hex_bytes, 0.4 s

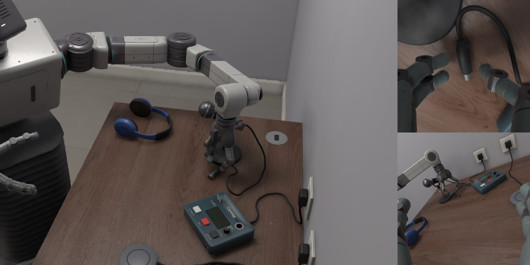R -397 850 957, 98 7 16, 12 40 -91, 126, tips 0 -75 146, 12 74 147, -12 74 147. L 87 1042 1189, -10 99 -7, 57 0 -82, 35, tips 0 27 145, 12 -25 147, -12 -25 146. Camera 1088, 2 61 79, 100 -3 0

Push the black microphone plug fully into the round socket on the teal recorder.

80080080080080080000080080080080080080080080080082F80A920800800800B8E800800800800800800800800800
